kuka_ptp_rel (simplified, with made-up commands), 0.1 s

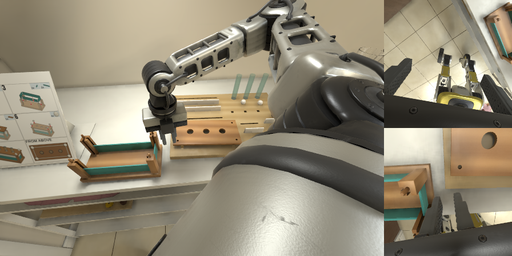R joints 101 63 -114 128 -94 75 99, 337 -233 954, -1 1 -100, -57 -82 -1, 20. L joints 145 40 -112 101 132 -98 56, 366 172 1254, 0 0 -100, 0 -100 0, 110. Torso joints 462. Base. Head -49 48. Camera 92 -59 1333, 44 -51 -74, -76 -65 0

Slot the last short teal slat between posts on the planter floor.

R: PTP_REL {A1 0.48, A2 6.87, A3 -0.44, A4 1.79, A5 -0.99, A6 1.47, A7 -9.68}
R: GRIP(22.7)
